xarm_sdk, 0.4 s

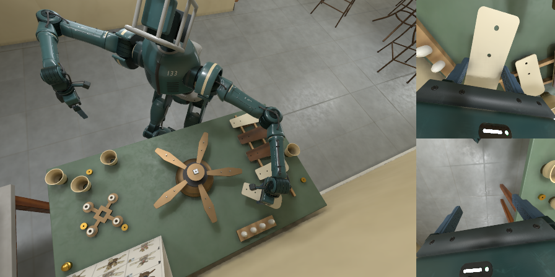R 381 -298 196, 0 0 -100, 56 83 0, 110. L 365 657 93, -1 0 -100, -100 -9 1, 70. Base. Camera 652 392 1024, -43 -8 -90, -40 91 11
right.set_servo_cartesian([380.7, -298.4, 195.7, 179.9, -0.3, 145.8])
right.set_gripper_position(850)
left.set_servo_cartesian([365.4, 657.3, 93.2, 179.7, 0.0, -84.8])
left.set_gripper_position(544)
base.move(0.0, 0.0, 0.0)

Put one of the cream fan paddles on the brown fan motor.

right.set_servo_cartesian([380.7, -298.5, 195.7, 179.9, -0.3, 145.8])
left.set_servo_cartesian([445.3, 565.1, 119.5, 179.7, 0.0, -117.0])
left.set_gripper_position(468)
